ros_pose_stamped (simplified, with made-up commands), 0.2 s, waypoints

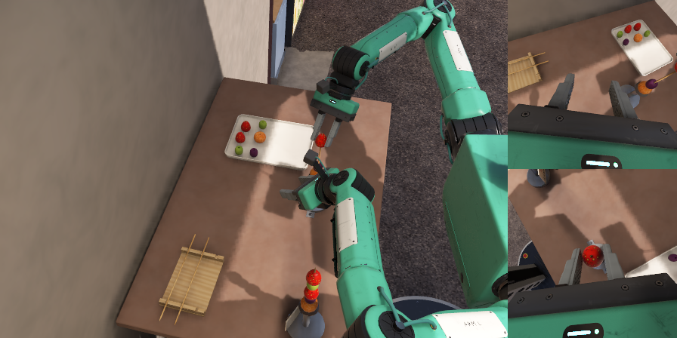R 444 -288 258, 30 44 -85, 83 -56 0, 31. L 521 -122 260, 51 -57 -65, -74 -67 0, 53. Base. Camera 608 678 1228, 1 -66 -75, -100 -2 0
right_pose: {position: {x: 0.4440, y: -0.2881, z: 0.2579}, orientation: {x: -0.849, y: -0.451, z: -0.244, w: 0.130}}
right_gripper: {position: 0.0315}
left_pose: {position: {x: 0.5210, y: -0.1219, z: 0.2598}, orientation: {x: 0.829, y: -0.368, z: 0.385, w: 0.171}}
left_gripper: {position: 0.0532}
base: {forward: 0.0000, left: 0.0000, turn_left: 0.000}

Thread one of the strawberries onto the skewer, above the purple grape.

right_pose: {position: {x: 0.4441, y: -0.2878, z: 0.1990}, orientation: {x: -0.849, y: -0.451, z: -0.243, w: 0.129}}
right_gripper: {position: 0.0282}
left_pose: {position: {x: 0.5214, y: -0.1221, z: 0.2603}, orientation: {x: 0.829, y: -0.367, z: 0.386, w: 0.171}}
base: {forward: -0.0004, left: 0.0006, turn_left: 0.000}
